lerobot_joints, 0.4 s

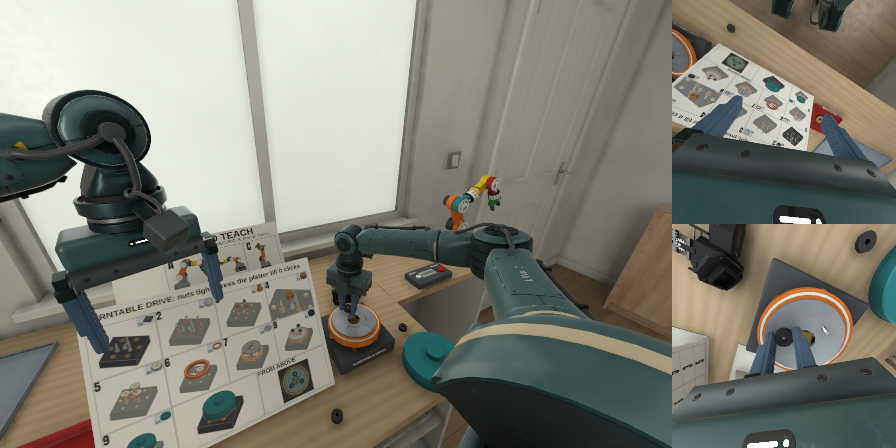R joints 77 69 -88 85 86 -79 -93, 465 -443 94, 0 0 -100, -94 -34 0, 24. L joints 110 2 -82 79 -72 102 -100, 412 -65 356, 0 0 -100, 0 100 0, 110. Torso joints 394. Base. Camera 98 -62 576, 68 -62 -40, -67 -74 0
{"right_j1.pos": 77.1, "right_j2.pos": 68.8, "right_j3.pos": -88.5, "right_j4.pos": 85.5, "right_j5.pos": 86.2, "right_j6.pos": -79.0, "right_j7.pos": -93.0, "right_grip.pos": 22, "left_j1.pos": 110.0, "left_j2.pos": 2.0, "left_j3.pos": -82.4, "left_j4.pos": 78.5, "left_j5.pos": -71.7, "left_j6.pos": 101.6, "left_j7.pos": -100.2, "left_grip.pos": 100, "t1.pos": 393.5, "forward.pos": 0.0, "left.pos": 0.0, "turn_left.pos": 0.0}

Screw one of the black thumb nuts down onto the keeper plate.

{"right_j1.pos": 77.5, "right_j2.pos": 68.9, "right_j3.pos": -89.1, "right_j4.pos": 85.6, "right_j5.pos": 86.2, "right_j6.pos": -78.7, "right_j7.pos": -37.5, "right_grip.pos": 17, "left_j1.pos": 110.1, "left_j2.pos": 1.9, "left_j3.pos": -82.4, "left_j4.pos": 78.4, "left_j5.pos": -71.7, "left_j6.pos": 101.7, "left_j7.pos": -100.2, "left_grip.pos": 100, "t1.pos": 393.1, "forward.pos": -0.1, "left.pos": 0.0, "turn_left.pos": 0.0}
